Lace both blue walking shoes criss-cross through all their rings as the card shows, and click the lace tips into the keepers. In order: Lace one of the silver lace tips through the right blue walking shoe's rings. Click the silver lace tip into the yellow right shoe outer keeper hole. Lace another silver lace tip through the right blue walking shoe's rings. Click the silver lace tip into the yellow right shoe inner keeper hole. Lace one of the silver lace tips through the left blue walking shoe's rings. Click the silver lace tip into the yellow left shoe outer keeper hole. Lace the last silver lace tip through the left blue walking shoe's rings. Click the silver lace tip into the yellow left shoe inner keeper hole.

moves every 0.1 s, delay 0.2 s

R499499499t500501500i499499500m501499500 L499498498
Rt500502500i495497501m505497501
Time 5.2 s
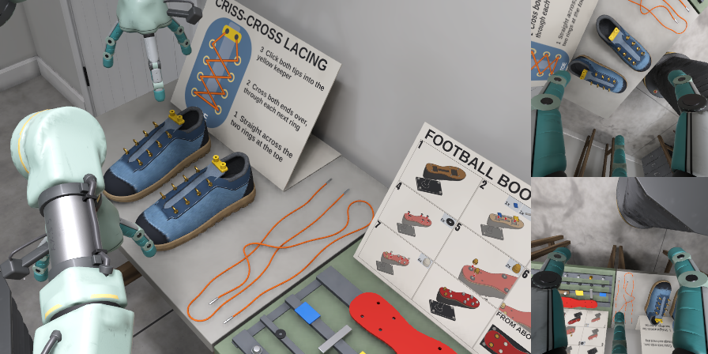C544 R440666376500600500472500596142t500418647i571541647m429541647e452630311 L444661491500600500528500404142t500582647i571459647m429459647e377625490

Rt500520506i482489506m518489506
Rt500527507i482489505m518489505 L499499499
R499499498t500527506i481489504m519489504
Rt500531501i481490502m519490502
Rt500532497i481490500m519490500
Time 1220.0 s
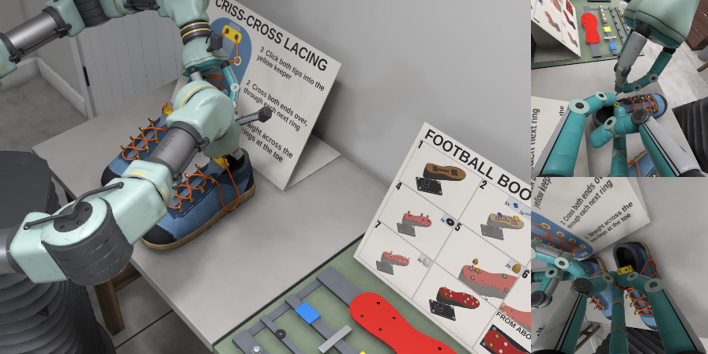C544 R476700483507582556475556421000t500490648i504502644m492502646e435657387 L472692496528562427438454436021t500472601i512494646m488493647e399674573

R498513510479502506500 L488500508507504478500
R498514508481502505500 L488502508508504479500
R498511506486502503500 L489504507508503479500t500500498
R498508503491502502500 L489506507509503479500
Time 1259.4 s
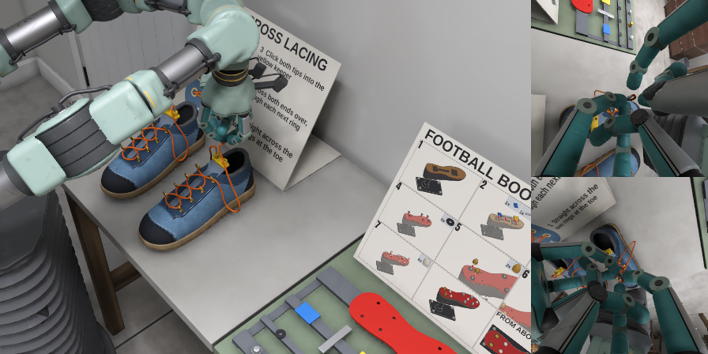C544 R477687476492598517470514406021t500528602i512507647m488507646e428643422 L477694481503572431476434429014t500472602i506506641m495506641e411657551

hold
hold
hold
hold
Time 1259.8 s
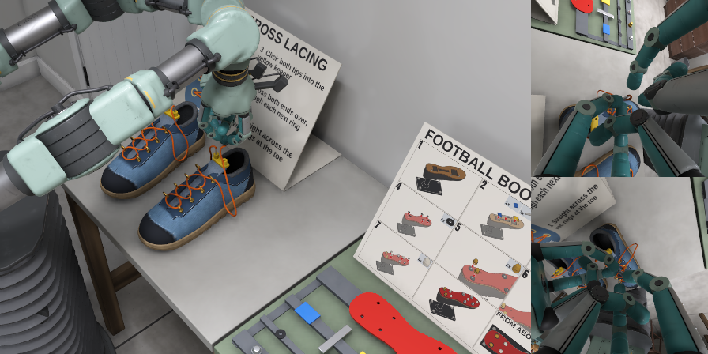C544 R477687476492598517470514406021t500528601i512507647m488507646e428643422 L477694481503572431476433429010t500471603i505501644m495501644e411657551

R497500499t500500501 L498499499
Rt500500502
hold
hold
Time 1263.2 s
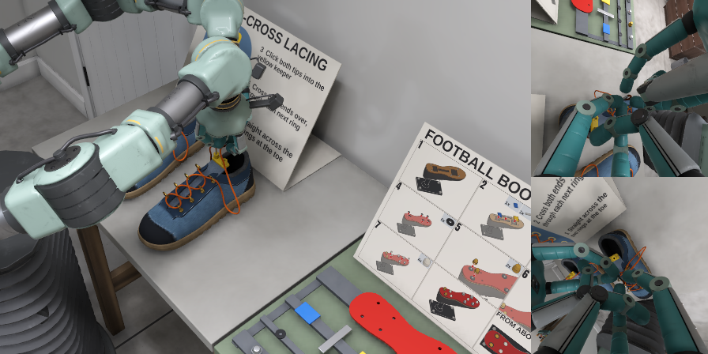C544 R477692476498593536464533412021t500528601i512507647m488507646e432646402 L477694481503572431476433429010t500471603i505501644m495501644e411657552

hold
Rt500500498
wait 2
Ri490495496m510494496
hold
Rt500500501
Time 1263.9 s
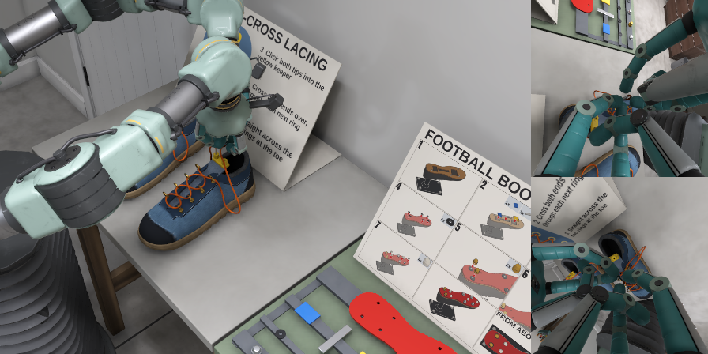C544 R477692476498593536464533412021t500528600i512507647m488507646e432646402 L477694481503572431476433429010t500471602i505501644m495501644e411657552

Rt500500502i493496497m506497498
R498500500i490495495m508496496
Ri487494493m511495494
Ri485494490m514495492
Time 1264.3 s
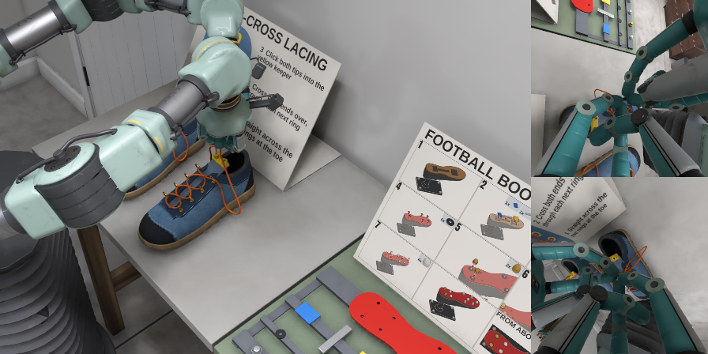C544 R477692476498593536464533412011t500528601i506503645m494502644e432646402 L477694481503572431476433429010t500471603i505500644m495500644e411657552

R499499500t500500498i484494489m516496490
Ri483496489m518497489
hold
R498499500501500499500
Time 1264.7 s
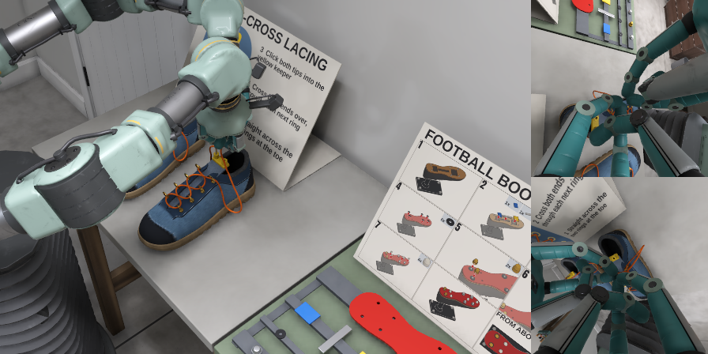C544 R477692476498593536464533412010t500528602i505501645m495500644e432646402 L477694482503572431477433429010t500471603i505500644m495500644e411657552

hold
hold
hold
hold
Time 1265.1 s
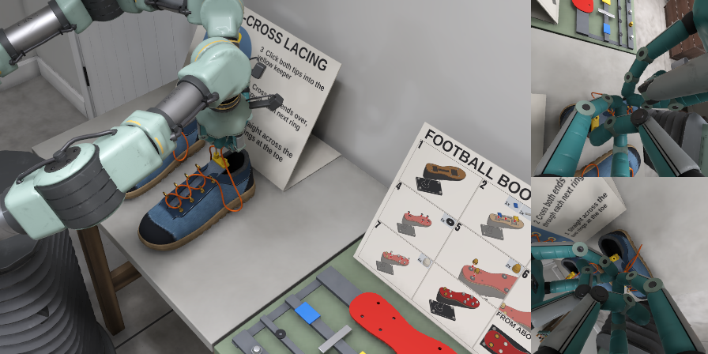C544 R477692476498593536464533413010t500528600i505501645m495501644e432646401 L477694482503572431477433429010t500471602i505500644m495499644e411657552

hold
hold
hold
hold
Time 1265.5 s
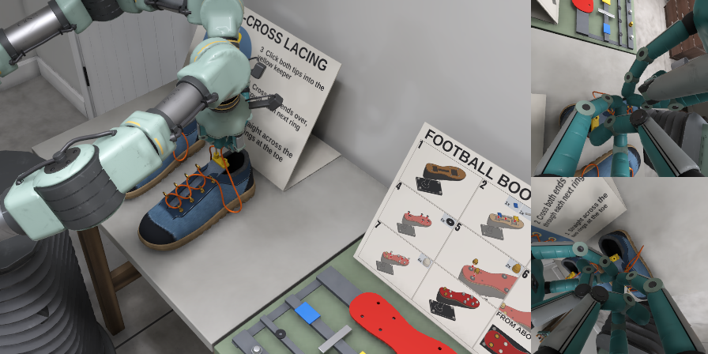C544 R477692476499593536465533413010t500528601i505501645m495501644e432646401 L477694482503572431477433429010t500472603i505500644m495499644e411657552

Ri509505502m491505502
Ri508505500m492505500
Rm492504500
R499499499t500500501i506503501m494503501
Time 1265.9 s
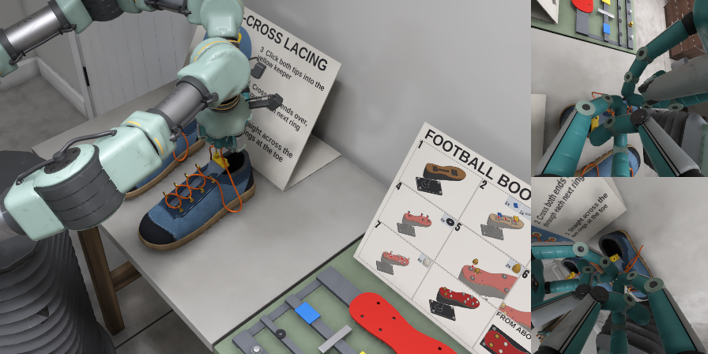C544 R477692476499593536465534413013t500528600i507503645m493502644e432646401 L477694481503572431476433429010t500471602i505500644m495500644e411657552

Ri501502502m499502502
Rt500500502m501501502
Ri498500501
hold
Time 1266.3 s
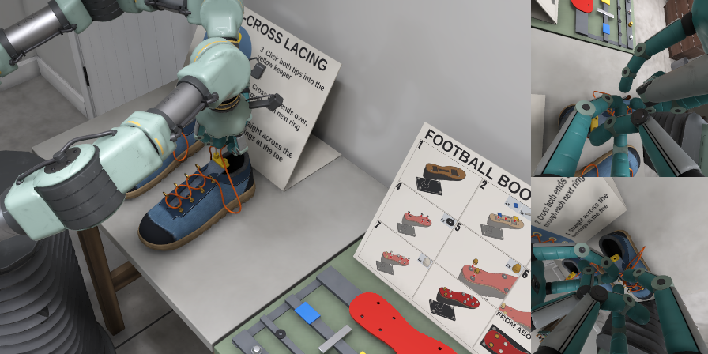C544 R477692477499593536465534413023t500528601i513507646m486506646e432646401 L477694481503572431476433429010t500472603i505500644m495500644e411657552

Rt500500498m501500500
hold
hold
hold
hold
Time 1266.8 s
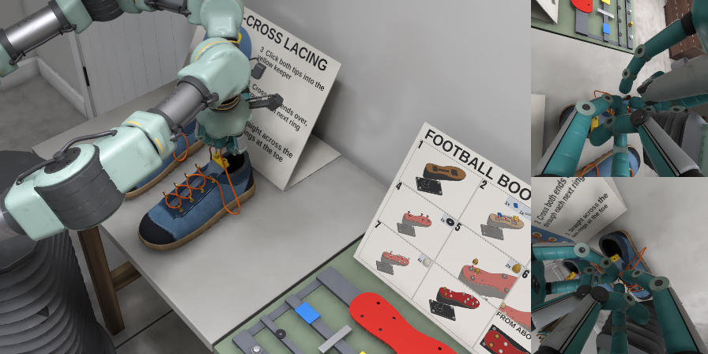C544 R477692477499593536465534413021t500528601i512506647m488506647e432646401 L477694481503572431476433429010t500471603i505500644m495500644e411657552

R498499499t500500501
hold
Rt500500502
hold
hold
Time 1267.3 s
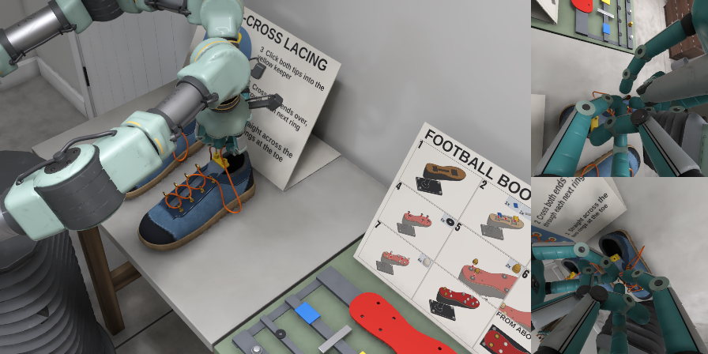C544 R477692477499593536465533413021t500528601i512506647m488506647e432646401 L477694481503572431476433429010t500471603i505500644m495500644e411657552

Rt500500498
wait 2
Ri490495496m510495496
hold
Rt500500501
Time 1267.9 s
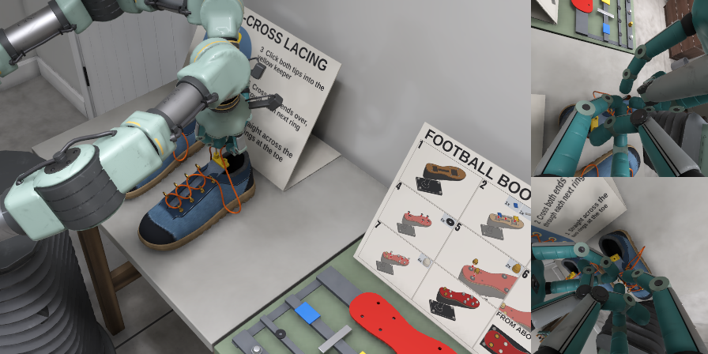C544 R477692476499593536465534413021t500528600i512506647m488506647e432646401 L477694481503572431476433429010t500471602i505500644m495500644e411657552

Ri493496496m505497497
Rt500500502i490495495m507496496
Ri488495493m510496495
Ri485494491m514495493
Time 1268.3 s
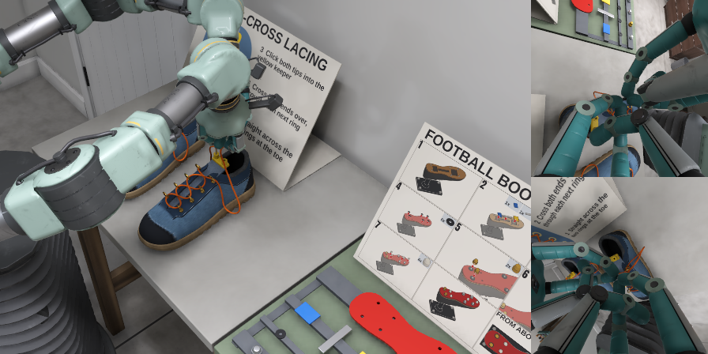C544 R477692476499593536465533413011t500528601i506502644m494502644e432646401 L477694481503572431476433429010t500472603i505500644m495500644e411657552

Rt500500498i484495489m515496492
Ri483496488m517497490
Ri482498489m518498489
hold
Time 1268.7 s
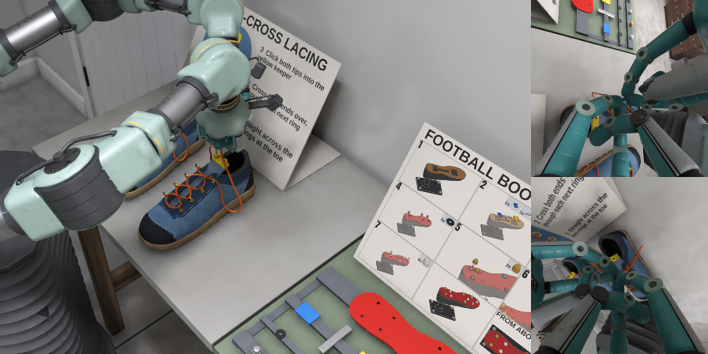C544 R476692476498593536465533413010t500528601i505501644m495501645e432646401 L477694482503572431476433429010t500471603i505500644m495499644e411657552

hold
Rt500500501i509505502m490505502
Ri508504500m492504500
R498499499t500500502m492503500
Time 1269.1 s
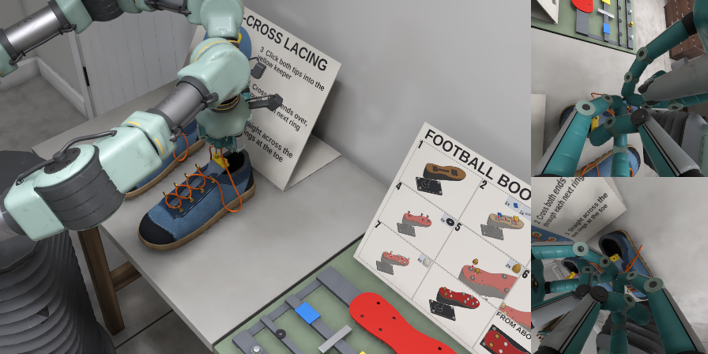C544 R476692476498593536465533413010t500528600i505501645m495501645e432646401 L477694481503572431476433429010t500471602i505500644m495499644e411657552

Ri506503501m495503501
Ri501502502m499502502
Rt500500498i499501502m501501502
Rt500499497
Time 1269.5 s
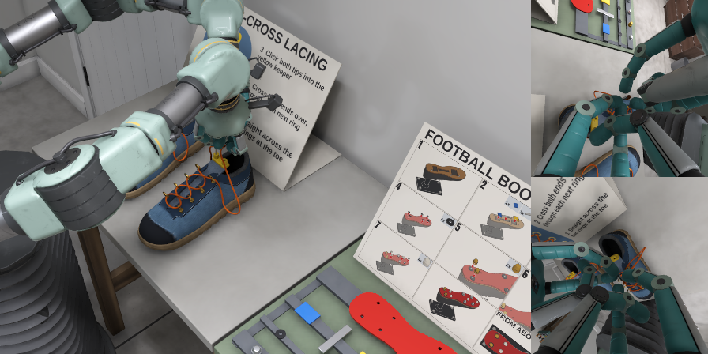C544 R476692476498593536465533413022t500528603i514506645m487506645e432646401 L477694481503572431476433429010t500472603i505500644m495500644e411657552

hold
Ri499500500m501500500
Rt500500501
hold
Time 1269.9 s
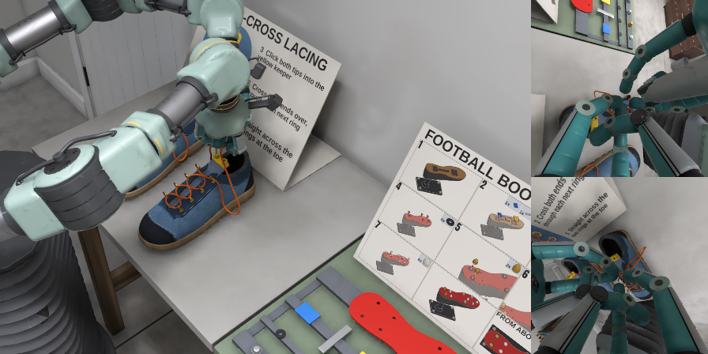C544 R476692476499593536465534413021t500528600i512506647m488506647e432646401 L477694481503572431476433429010t500471602i505500644m495500644e411657552

Rt500501502
hold
hold
R499499500
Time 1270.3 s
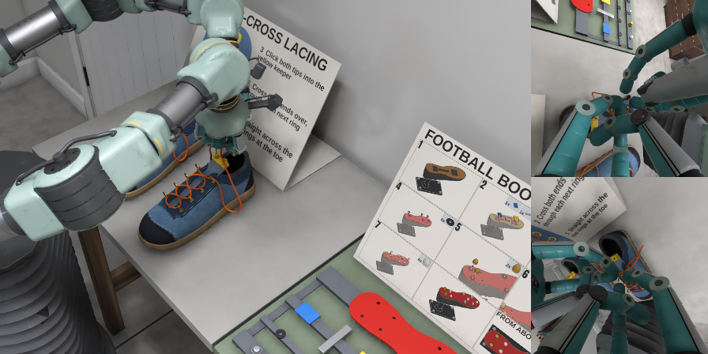C544 R476692476499593536465534413021t500528601i512507647m488506647e432646401 L477694481503572431476433429010t500472603i505500644m495500644e411657552

R499499501
Rt500499499
Rt500499498
hold
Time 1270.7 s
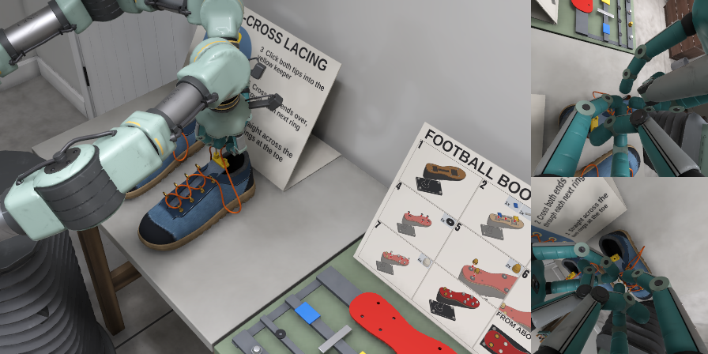C544 R477692477499593536465534413021t500528602i512507647m488506647e432646401 L477694481503572431476433429010t500471603i505500644m495500644e411657552

hold
Ri492496497m509495496
Rt500501501i490495496
Rt500501502m508496497
Ri493496496
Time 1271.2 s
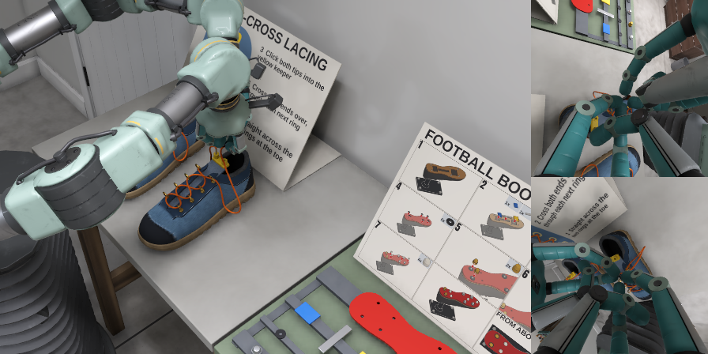C544 R477692477499593536465534413015t500528600i509505646m492504645e432646401 L477694481503572431476433429010t500471603i505500644m495500644e411657552

Ri490495495m507497497
Ri487494493m510496495
Rt500499499i485494491m513496493
Rt500499498i483494489m516496491
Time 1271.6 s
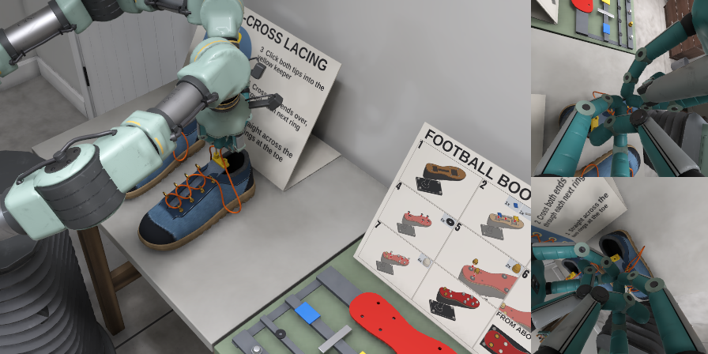C544 R477692477499593536465533413011t500528602i506502645m494502645e432646401 L477694481503572431476433429010t500471603i505500644m495499644e411657552

Ri483496489m518497489
Ri482497489m519498489
hold
hold
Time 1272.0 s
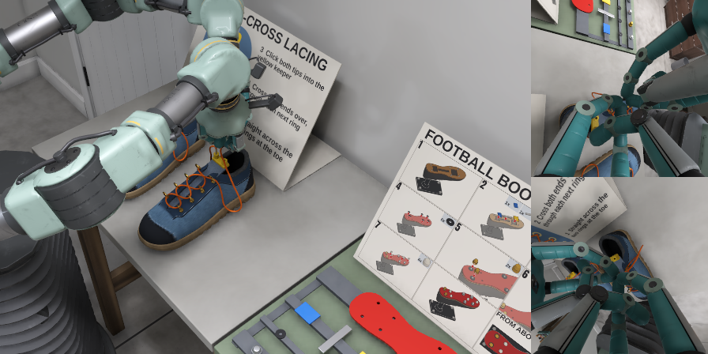C544 R477692477498593536465533413010t500528600i505501645m495501645e432646401 L477694482503572431476433429010t500471602i505500644m495499644e411657552

Li509495502m489494503
Li508495500
Lt500501498m489494503
Li506497501m493496502
Li501498502m500499500
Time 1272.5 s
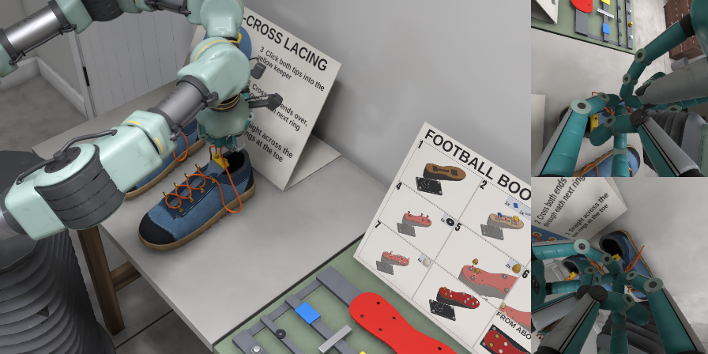C544 R476692477499593536465533413010t500527600i505501645m495501645e432646401 L477694481503572431476433429017t500472603i509497644m490496646e411657552

Lt500500499i499499502m503500500
hold
Lt500500501
Li499500500
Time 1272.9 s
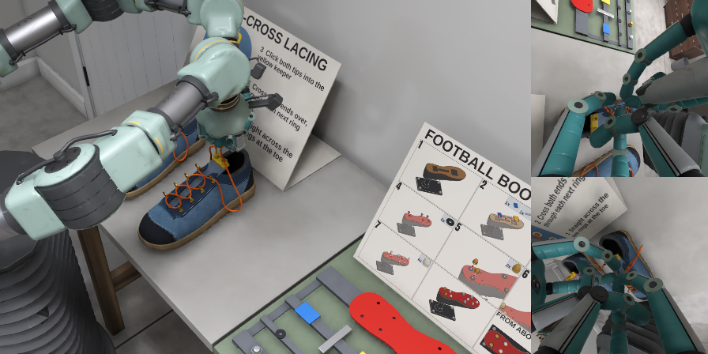C544 R476692477499593536465534413010t500528600i505501645m495501645e432646401 L477694481503572431476433429023t500472600i513493646m486493647e411657552

Lt500500502
hold
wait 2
Lt500500498
hold
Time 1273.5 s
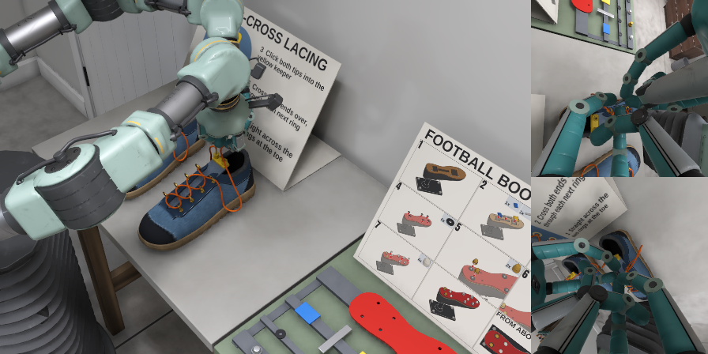C544 R477692477499593536465534413010t500527600i505501645m495501645e432646401 L477694481503572431476433429021t500472602i512494646m488493647e411657552

hold
L499499500497501500500
L499499500494502500500t500500501
L499500501489503501500t500500502
L499500502485504501500
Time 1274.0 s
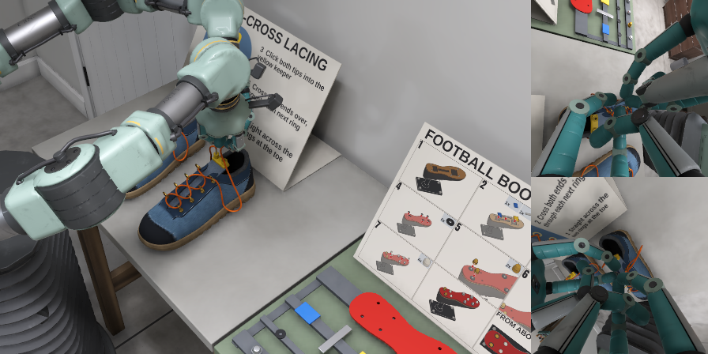C544 R476692477499593536465534413010t500528600i505501645m495501645e432646401 L477694481503571430476432430021t500472600i512494646m488493647e411657552

L499501502482505502500
L499502502480505502500
L500502502480505502500t500500498
L500502502481505502500
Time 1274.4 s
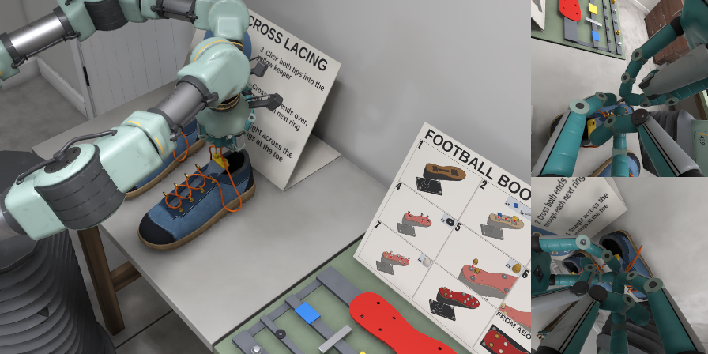C544 R477692477499593536465534413010t500528600i505501645m495501645e432646401 L477694482498559419474421444021t500472602i512493646m488493647e412664554

L499501501484504501500
L498500500488503501500
L498499500t500500501
hold
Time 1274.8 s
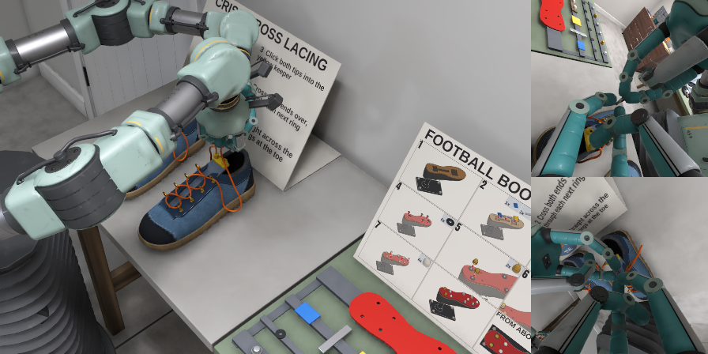C544 R477692477499593536465533413010t500528600i505501645m495501645e432646401 L477695482492541409474411463021t500472600i512493646m488493647e413674555

Lt500500502
hold
hold
L498500498
Lt500500498
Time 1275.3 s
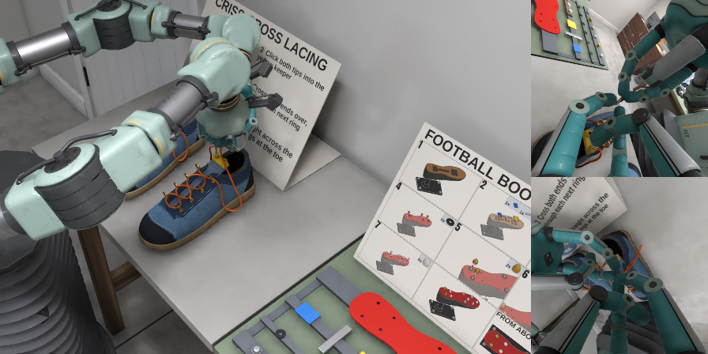C544 R476692477499593536465534413010t500528600i505501645m495501645e432646401 L477695483491537407474409467021t500472602i512493646m488493647e413677555

L498500498
hold
hold
Li490505496m509505497
Lt500500501m510506495
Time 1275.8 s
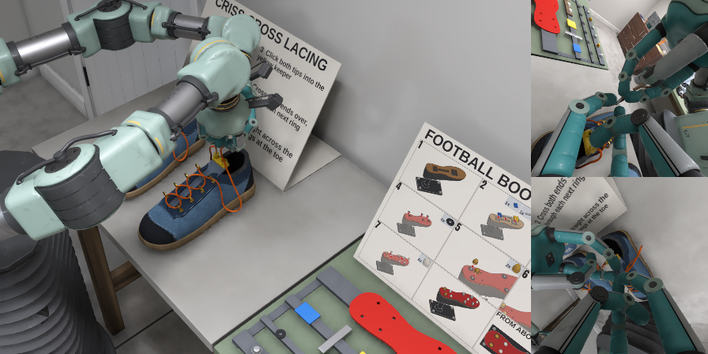C544 R477692477499593536465534413010t500527600i505501645m495501645e432646401 L477695482491537407474409467021t500472601i512493646m488493647e413677555

Lt500500502i491505496m508505496
Rt500500501i496500497m504500497 Li488506494m510505494
Ri493500495m506500495 Li487505494m515505492
Rt500501502i491501494m507500494 Lt500500498i486504493m516504491
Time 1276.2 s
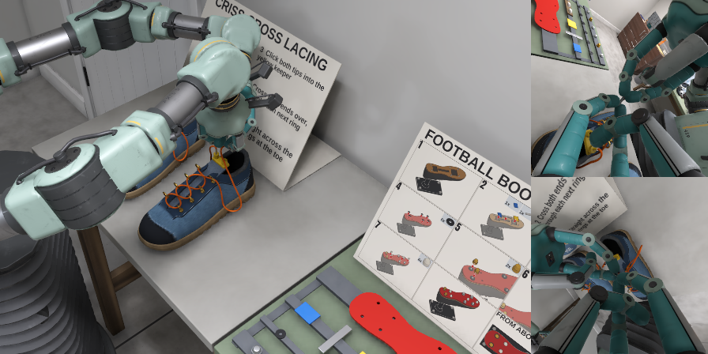C544 R476692477498593536465533413010t500528600i505501645m495501645e432646401 L477695482491537407474409466014t500472602i508497645m492497645e413677555

Ri488500493m510498493 Li484503492m518502491
Ri485500491m513496492 Lt500500498i492500496m508501496
Rt500500498i483499490m514496493 Li496499498m503500498
Li497499498m502500499
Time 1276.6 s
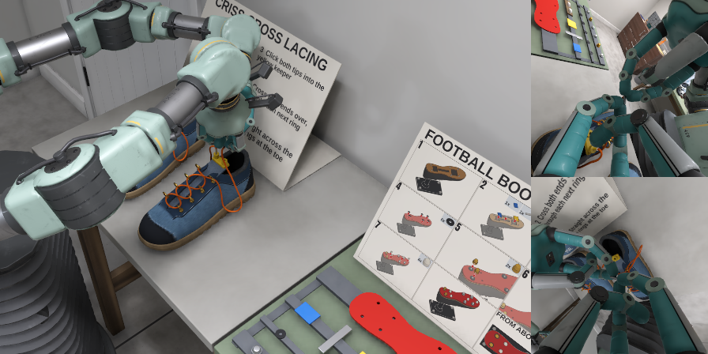C544 R477692477499593536465534413011t500528602i506502644m494503643e432646401 L477695482491537407474409466008t500472601i504500644m496499643e413677555

Lt500500501i497499499
Ri494499499m505497499 Lt500500502
Ri491499497m508496498
Rt500500501i488498495m510495496 Li497501498m502502499
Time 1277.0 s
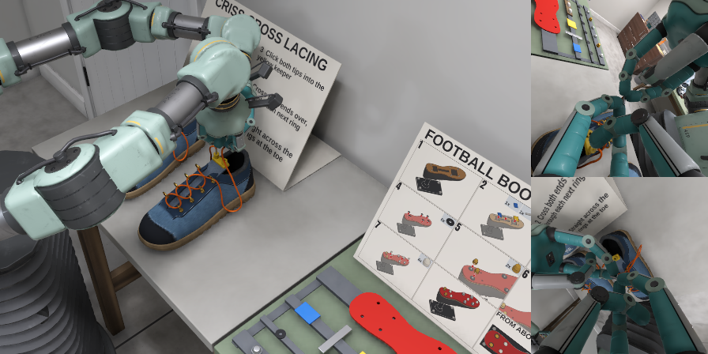C544 R476692477499593536465534413011t500528600i506502644m495503644e432646401 L477695482491537407474409466009t500472600i505499644m496498644e414677555

Rt500500502i485499493m512494494 Li496501497m503503498
Ri483500490m513494491 Lt500500498i497501498m502502498
Ri486501492m513495491
Ri492501495m511497492 Lm503501499
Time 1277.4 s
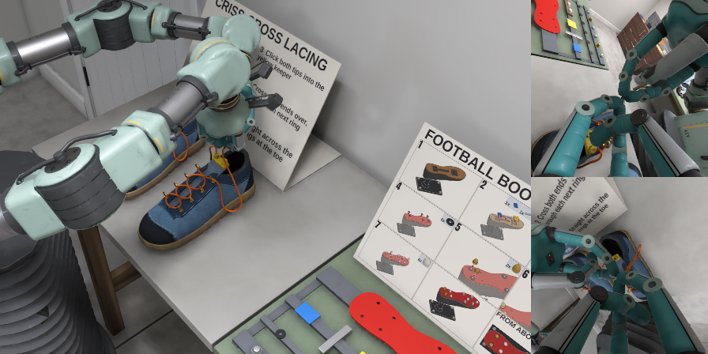C544 R476692477498593536465534413010t500528601i506500645m496502645e432646401 L477695482491537407474409466010t500472602i505498644m495498644e414677555

R499500499t500500498i495501497m506499496 Li497500499
Ri493502496m506499495
Ri489502494m508499494 Lt500500501i507495502m493495502
Ri486503492m510499493 Lt500500502i507495503
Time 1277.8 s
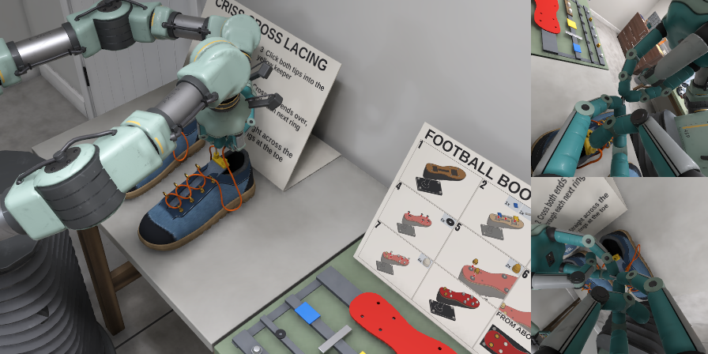C544 R476692477499593536465534413010t500528602i506500645m496501644e432646401 L477695482491537407474409466010t500472600i505498644m495498644e414677555

Ri483503491m512498492 Li506496502
Rt500500501i481502489m515497491
Rt500500502i480501489m515496492
Lt500500498
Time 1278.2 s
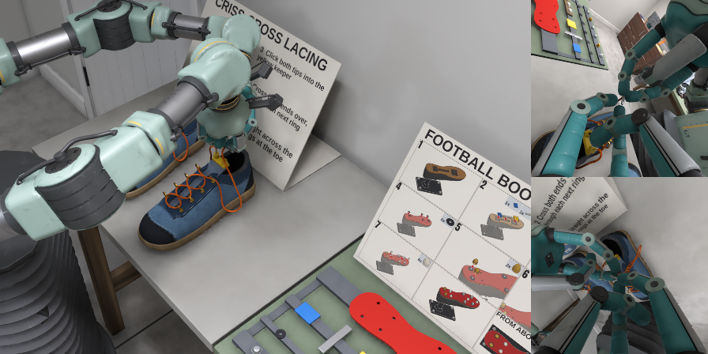C544 R477692477499593536465534413011t500528600i505502644m494503644e432646401 L477695482491537407474409467019t500472602i511494646m489494646e414677555

hold
hold
hold
hold
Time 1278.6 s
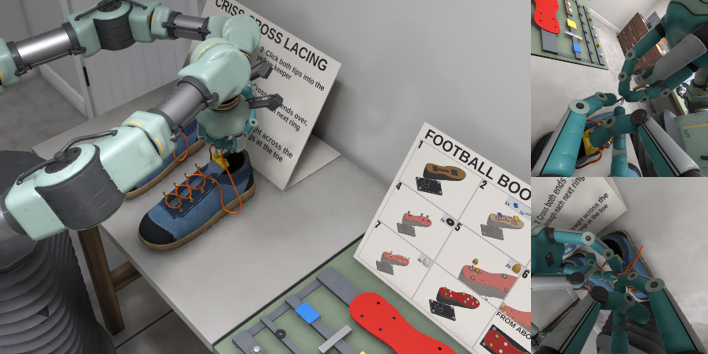C544 R477692477499593536465534413011t500528602i505503644m494504644e432646401 L477695482491537407474409466021t500472600i512493646m488493646e414677555

Lt500500501
hold
Lt500500502
hold
L498498499503499499500
L497496499507497497500t500500498
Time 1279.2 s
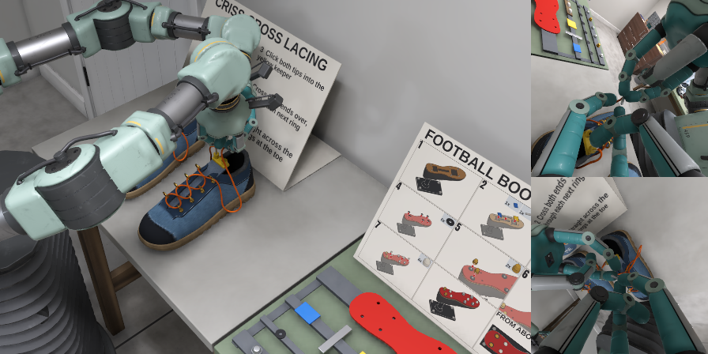C544 R477692477499593536465534413011t500528602i505503644m494504644e432646401 L477695482491537407474409466021t500472602i512493646m488493646e413677555

L497495499512495495500
L496494499516493494500
L496493499519492493500
L496493499520491493500
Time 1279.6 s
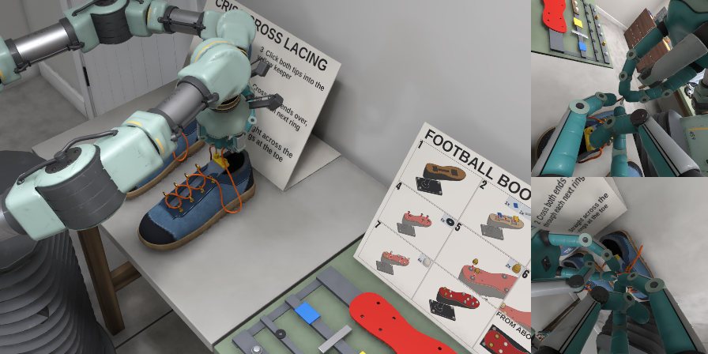C544 R477693477498593536465533413011t500528602i505503644m494504644e432646401 L477695482496545411472414458021t500472600i512493646m488493646e412674557

L495493497520491493500t500500501e490465501
L495494496520491493500t500500502e491464497
L495494495520491493500t500500502e492463493
L496494494518492493500e494466490
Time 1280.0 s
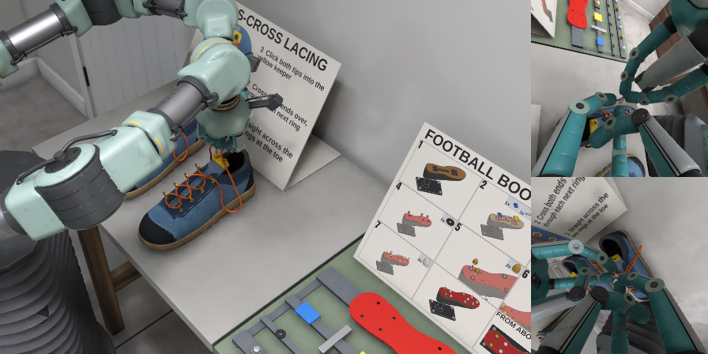C544 R477692477499593536465534413011t500528602i505503644m494504644e432646401 L476694482507561421471425440021t500472600i512493646m488493646e408664559

L497494494515493494500
L497495496512495496500t500500498
hold
hold
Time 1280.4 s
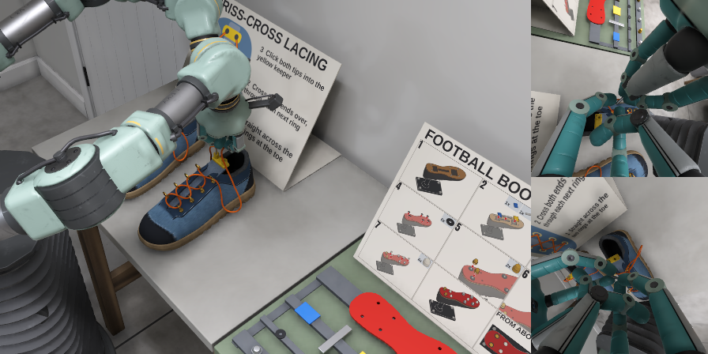C544 R477692477499593536465534413011t500528602i505503644m494504644e432646401 L476693481520576438473443422021t500472602i512493646m488493646e405652557

L499499499
hold
Lt500500501
hold
Lt500500502
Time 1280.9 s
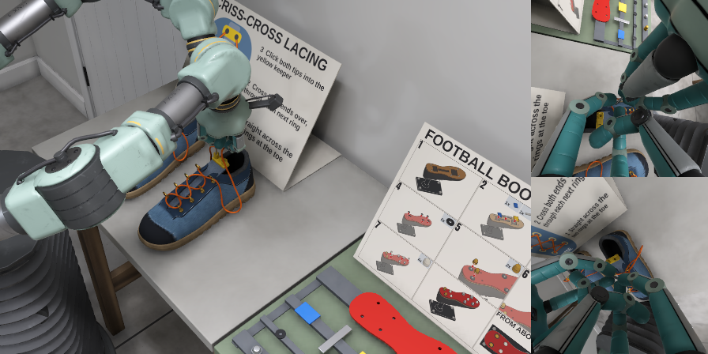C544 R477693477498593536465533413011t500528602i505503644m494504644e432646401 L476692481522578442474447419021t500472601i512493646m488493646e405648556

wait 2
Lt500500498
hold
L498499498
hold
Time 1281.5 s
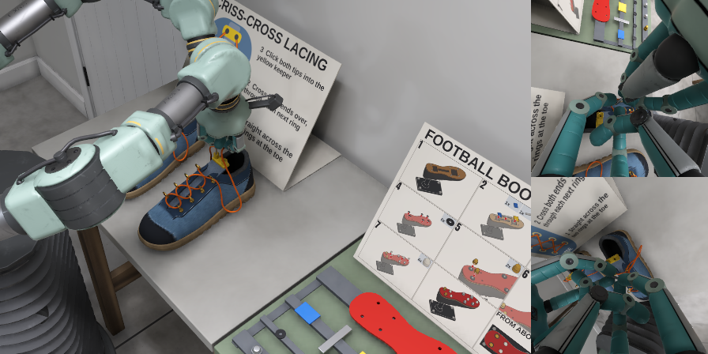C544 R477692477499593536465534413011t500528602i505503644m494504644e432646401 L476692481522578442474447419021t500472602i512493646m488493646e405648556

hold
Lt500500501
Lt500500502
hold
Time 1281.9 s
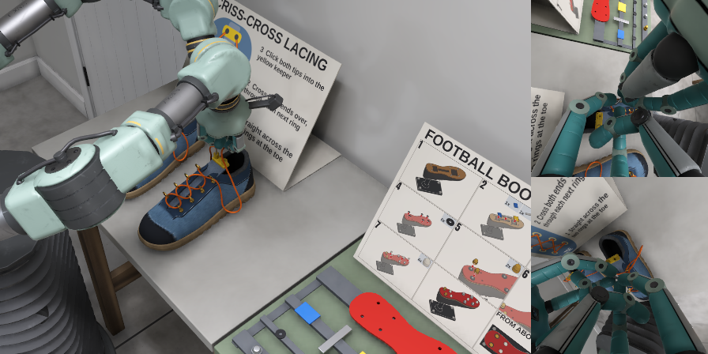C544 R477692477499593536465534413011t500528602i505503644m494504644e432646401 L475693481522578442474447419021t500472600i512493646m488493646e405648556

Li490505496m510506496
hold
Lt500500498i491505496
Li489506495m507503498
Li488506494m509504496
Li486505493m512505494
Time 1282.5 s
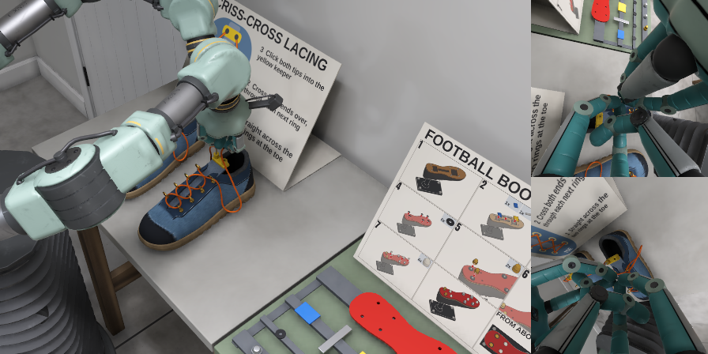C544 R477693477498593536465533413012t500528602i505504645m494504644e432646401 L475692481522578442474447419012t500472602i506497644m494497644e405648556

Li484505490m515504491
Rt500499498i496495497m505494497 Lt500500501i483504489m517504489
Ri494493495m508491495 Lt500500502i483502489m518502489
Rt500500499i491491492m510489493
